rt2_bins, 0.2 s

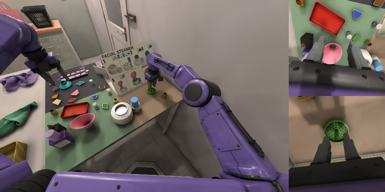R 647 -33 67, 0 1 -100, -63 77 0, 31. L 480 439 251, 0 -1 -100, 58 -82 1, 52. Base. Camera 127 3 567, 64 2 -77, 4 -100 0

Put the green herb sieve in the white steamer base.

0 128 128 126 127 128 127 172 128 128 128 128 128 128 113 128 128 128
